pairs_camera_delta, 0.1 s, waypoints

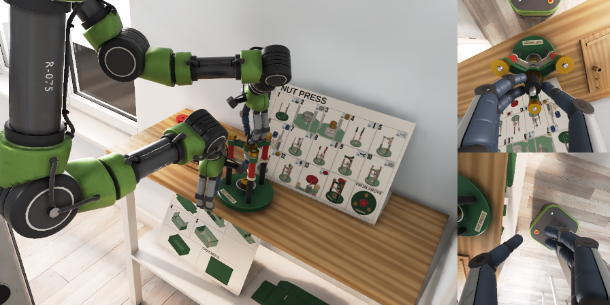R -45 112 1000, -7 84 54, -28 51 -81, 35, tips 0 -26 145, 12 25 146, -12 25 146. L 63 -48 1112, -6 84 55, -45 -51 73, 23, tips 0 21 145, 12 -20 147, -12 -20 147. Base. Camera 770, 7 -84 -55

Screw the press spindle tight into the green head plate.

R: position x=+0 y=+0 z=-1 rotation rx=+0.3 ry=-0.3 rz=-0.6 grip=+1 thumb thumb_x=+0 thumb_y=-1 thumb_z=+0 index index_x=+0 index_y=+1 index_z=+0 middle middle_x=+0 middle_y=+0 middle_z=+0 | L: position x=+0 y=-1 z=-1 rotation rx=+0.6 ry=-3.4 rz=-1.9 grip=+1 thumb thumb_x=+0 thumb_y=+1 thumb_z=+0 index index_x=+0 index_y=-1 index_z=+0 middle middle_x=+0 middle_y=+0 middle_z=+0 | base forward=+0 left=+0 turn_left=+0.0
